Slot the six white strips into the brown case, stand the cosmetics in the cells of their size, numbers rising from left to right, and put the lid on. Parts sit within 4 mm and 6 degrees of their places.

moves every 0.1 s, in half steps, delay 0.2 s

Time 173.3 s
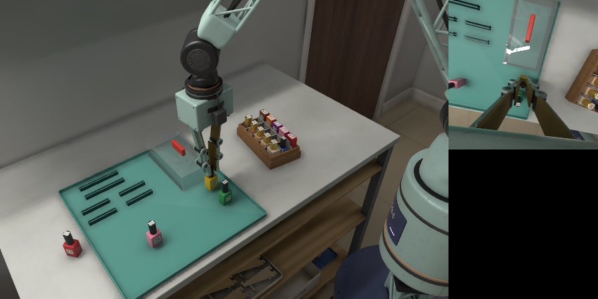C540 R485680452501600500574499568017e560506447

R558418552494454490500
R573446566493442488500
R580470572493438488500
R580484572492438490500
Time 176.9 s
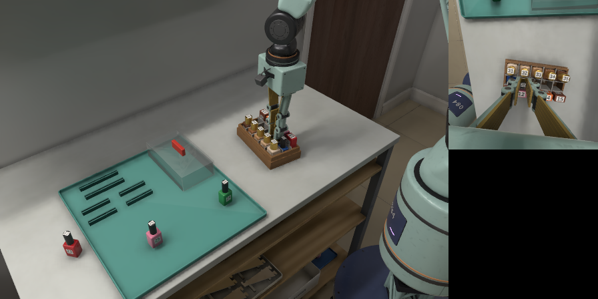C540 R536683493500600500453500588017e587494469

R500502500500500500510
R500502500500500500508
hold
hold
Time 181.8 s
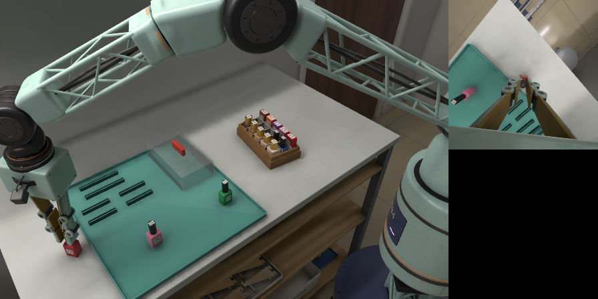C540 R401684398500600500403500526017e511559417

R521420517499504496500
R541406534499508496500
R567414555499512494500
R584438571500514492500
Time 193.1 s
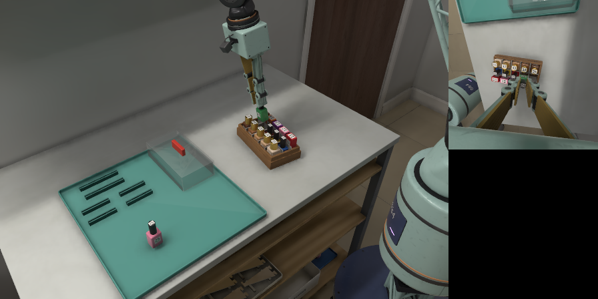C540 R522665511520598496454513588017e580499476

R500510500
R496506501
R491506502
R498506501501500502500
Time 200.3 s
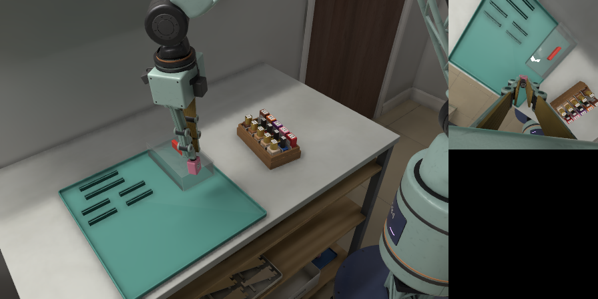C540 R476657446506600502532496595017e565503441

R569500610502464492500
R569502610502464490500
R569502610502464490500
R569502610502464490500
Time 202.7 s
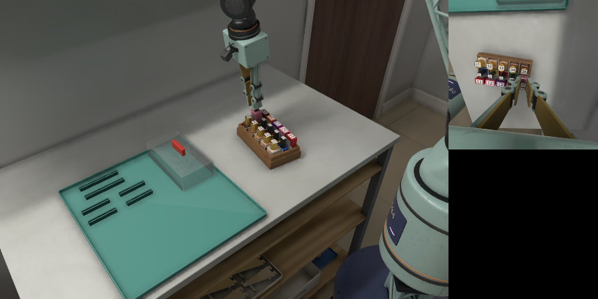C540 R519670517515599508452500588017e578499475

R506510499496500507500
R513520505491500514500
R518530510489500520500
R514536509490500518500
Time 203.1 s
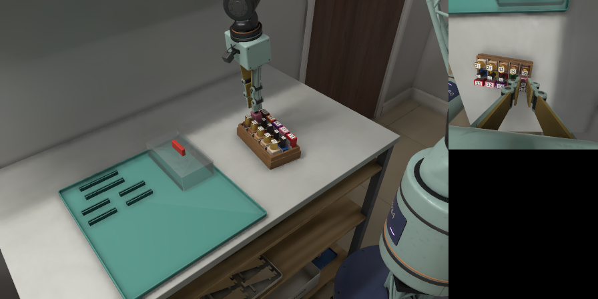C540 R519672516512599507451500587017e579499476

R509538506493500511500
R501534504
R500524500500500500500
R500512498
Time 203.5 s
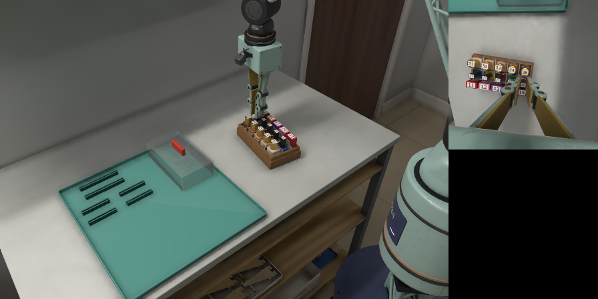C540 R522681518500600499451501587017e582500482

hold
hold
R500502500500500500510
R500502500500500500508
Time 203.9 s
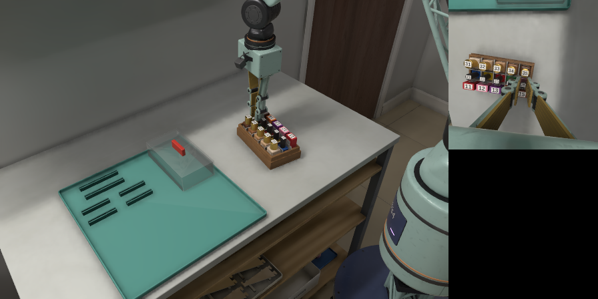C540 R522683518500600500451500587017e580501483

hold
hold
R500486498
R500460498
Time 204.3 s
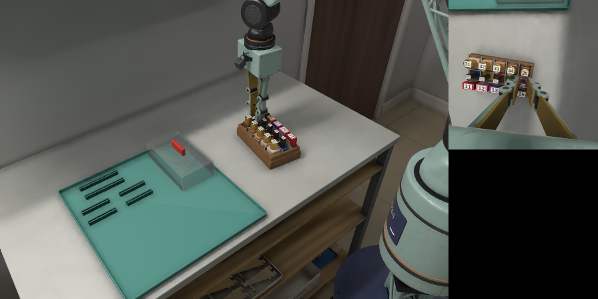C540 R522683518500600500451500587024e579501483

R495442495502504500500
R484444490500512500500
R458464476500526500505
R429484459500544500500
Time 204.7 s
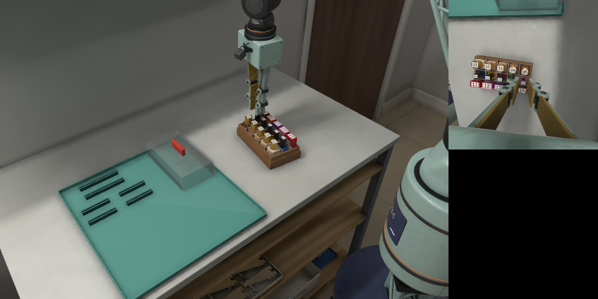C540 R522674517500600500453500589025e584498480

R411498442498558500500
R405502439498562500500
R403500439500562502500
R401502438500564502500
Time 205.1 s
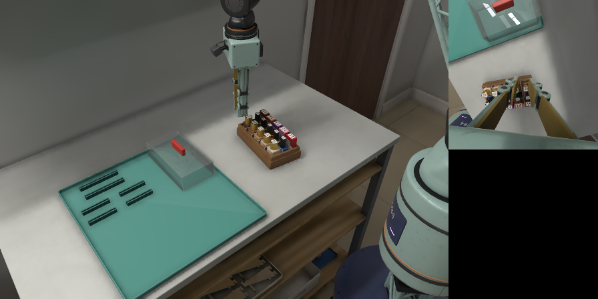C540 R506670507501600501488500599030e580498474

R403502439497564503500
R401504438497564503500
R402504436497564503500
R403508439499562504500
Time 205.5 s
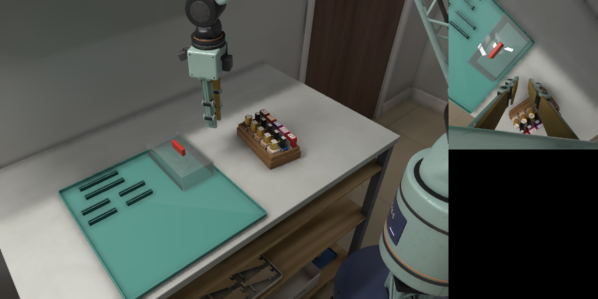C540 R485670494502600501536499593030e567504468

R412510445499556504500
R430512457499544506500
R453516473499528506500
R476512486497516505500
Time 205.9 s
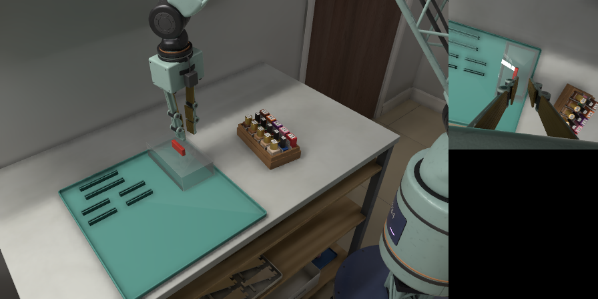C540 R467671482502600501570498572030e554511462

R491506494497506503500
hold
hold
hold
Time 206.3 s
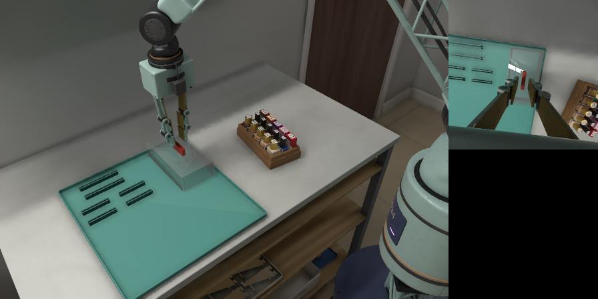C540 R461674478501600500580499560030e549515460

R500528502
R500552502
R500546500
R502518499500500502478
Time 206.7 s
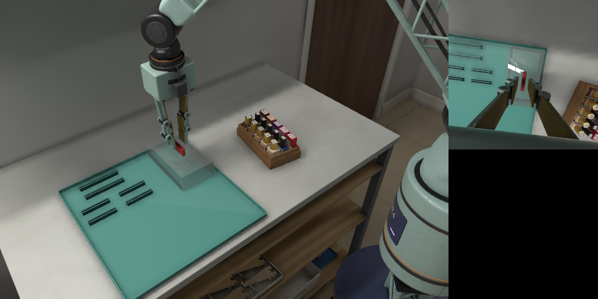C540 R461676478500600500579500561030e549515460

R502502500
hold
hold
hold
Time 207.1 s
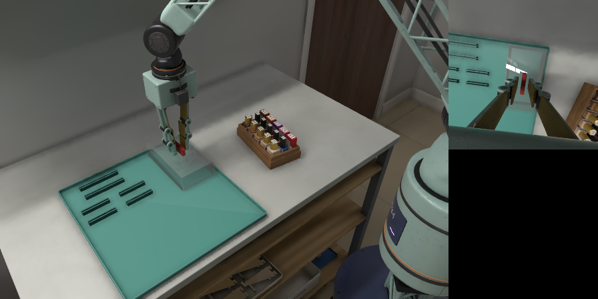C540 R461682478500600500579500561030e546517461

hold
hold
hold
hold
hold
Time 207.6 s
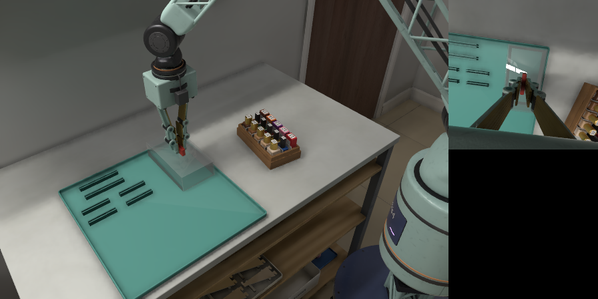C540 R461682478500600500579500561011e546517461

R500496500
R500476500
R504450501
R523422507
R548408515500502498500
R579416524500506498500
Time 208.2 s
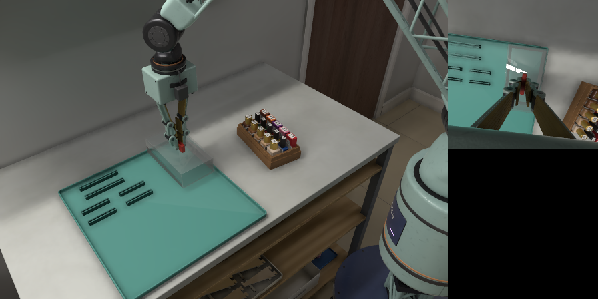C540 R461677478499600500579501561011e549515461

R599440533500508498500
R612464538499508498500
R620480538499508496500
R622492539499508494500
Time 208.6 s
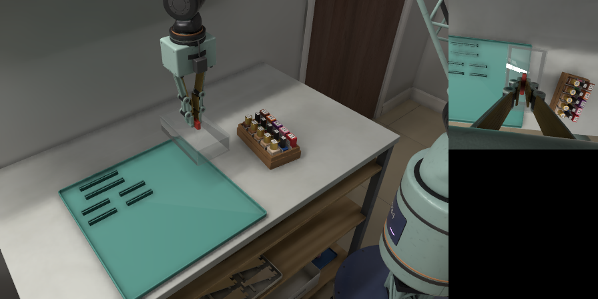C540 R476660483498600500581501558011e568502461

R622498539501508494500
R622502541501508494500
R620506538501508494500
R607510535501506494500
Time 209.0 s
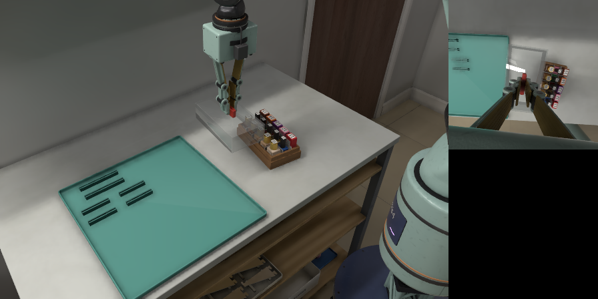C540 R502657492497600499585503553011e587493463

R588512529501506494500
R561514518
R537514511501502494500
R513512505
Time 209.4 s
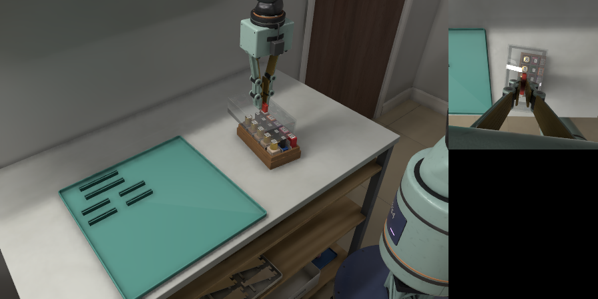C540 R525659500497600499587503548011e601488464

R504506501
hold
hold
R500516500
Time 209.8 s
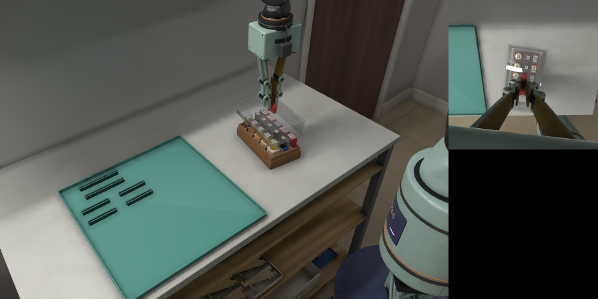C540 R530661501500600500588500548011e601488465

R500534500
R500542500
R500536500
R500530500
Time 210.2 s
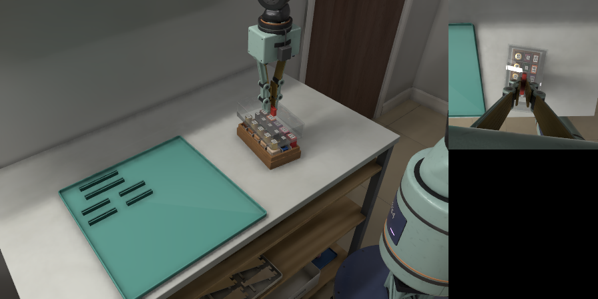C540 R530665501500600500588500548011e598490467

R500524500
R502522500
R500522500
R500516500
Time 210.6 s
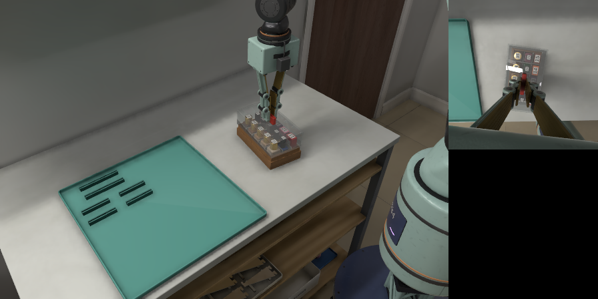C540 R530672501500600500588500548011e592492469

R500510500
R500506500
hold
hold
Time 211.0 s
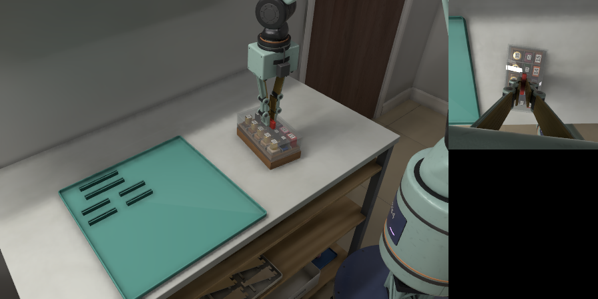C540 R530675501500600500588500548011e590493471

R500504500500500500516
hold
hold
hold
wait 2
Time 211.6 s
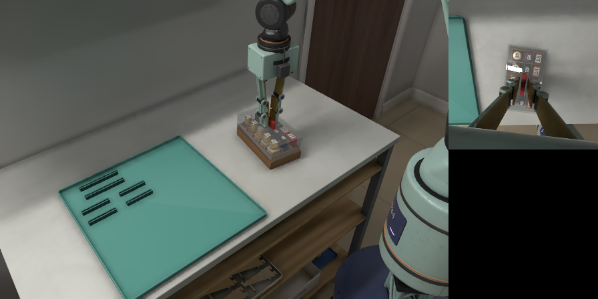C540 R530676501500600500588500548027e589494471

R500484500
R500456500
R500424500
R500406500
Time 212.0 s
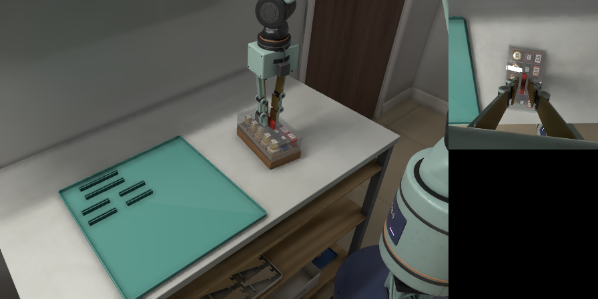C540 R530675501500600500588500548028e590493470

R500410500
R500430500
R500460500
R500484500
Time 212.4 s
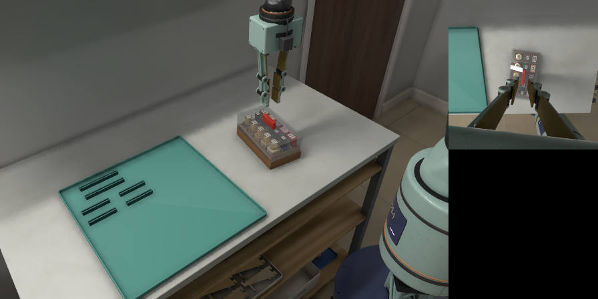C540 R530654501499600500588500548028e604487463

hold
hold
hold
hold
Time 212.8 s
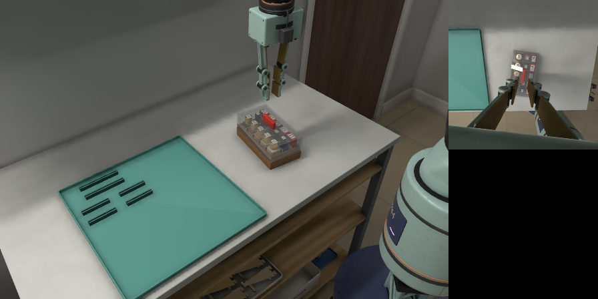C540 R530651501500600500588500548028e607486462

hold
hold
hold
hold
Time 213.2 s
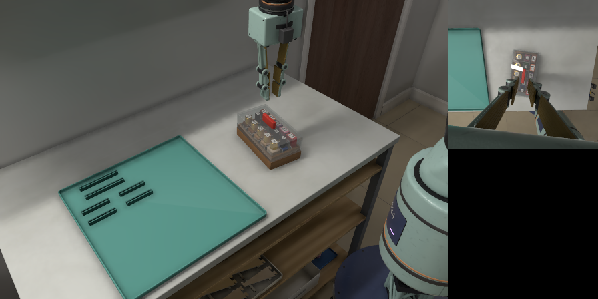C540 R530651501500600500588500548028e607486462

hold
hold
hold
hold
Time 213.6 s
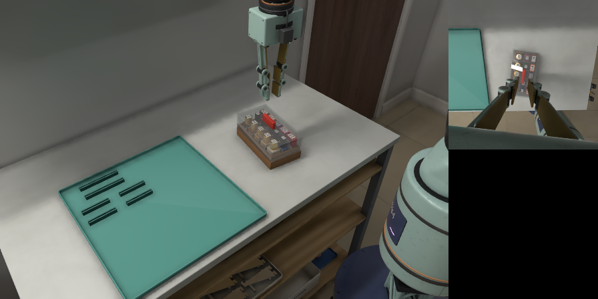C540 R530651501500600500588500548028e607486462

done
